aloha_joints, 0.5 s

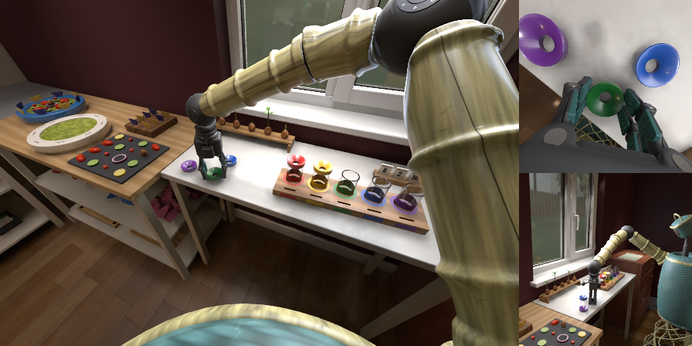R joints 125 -8 60 90 -50 -62 58, 618 300 826, 0 0 -100, 34 -94 0, 55. Torso joints 442. Base. Camera 132 19 1297, 73 17 -67, 23 -97 0
[2.176, -0.141, 1.052, 1.569, -0.875, -1.077, 1.013, 0.49, 0.442, 0.000, 0.000, 0.000]

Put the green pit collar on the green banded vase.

[2.232, 0.007, 1.093, 1.665, -0.868, -1.152, 0.913, 0.47, 0.442, 0.000, 0.000, 0.000]
